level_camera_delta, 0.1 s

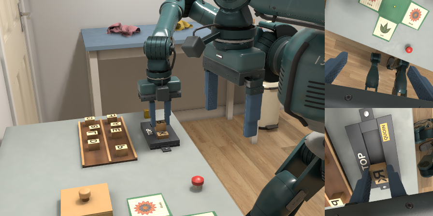R -15 444 961, 0 100 1, 97 0 24, 29. L 109 263 588, 0 100 0, -40 0 92, 110. Base. Camera 502, -1 39 92, 100 2 0

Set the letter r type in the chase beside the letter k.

R500506500500500500488 B500500500
